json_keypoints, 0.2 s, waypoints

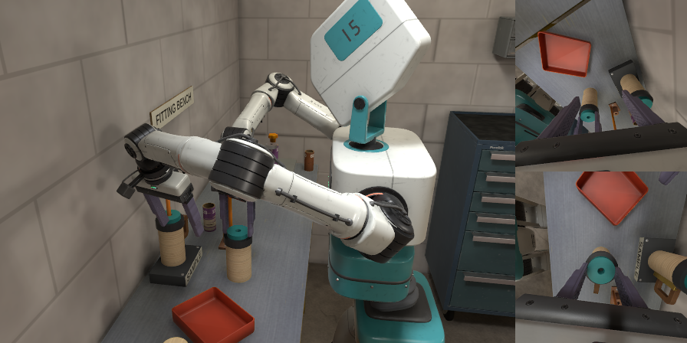R 384 -32 152, 0 1 -100, 100 -10 0, 59. L 497 96 229, -12 -34 -93, 95 -32 0, 95. Base. Camera 161 956 748, 15 -91 -39, -99 -16 -1
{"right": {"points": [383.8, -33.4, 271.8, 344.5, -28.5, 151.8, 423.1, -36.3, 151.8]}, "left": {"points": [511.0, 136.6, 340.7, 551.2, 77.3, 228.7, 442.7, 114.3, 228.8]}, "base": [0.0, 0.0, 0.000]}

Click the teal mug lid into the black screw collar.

{"right": {"points": [383.9, -33.3, 258.4, 349.3, -29.3, 138.5, 418.1, -36.2, 138.3]}, "left": {"points": [511.4, 136.6, 340.2, 551.6, 77.3, 228.2, 443.1, 114.3, 228.4]}, "base": [-0.5, 0.1, 0.000]}
